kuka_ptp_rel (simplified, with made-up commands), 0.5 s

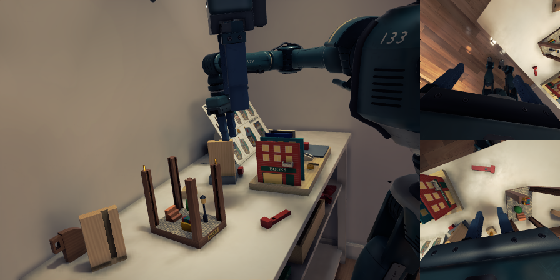R joints 78 73 -75 112 -85 96 -108, 388 -337 259, -8 8 -99, 56 83 2, 32. L joints 138 44 -111 102 -55 98 -127, 403 205 470, 0 0 -100, 0 -100 0, 110. Torso joints 443. Base. Camera 437 653 540, 1 -96 -28, -99 2 -11

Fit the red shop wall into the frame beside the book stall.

R: PTP_REL {A1 -6.48, A2 27.82, A3 -4.17, A4 14.23, A5 -3.40, A6 -13.11, A7 -17.10}
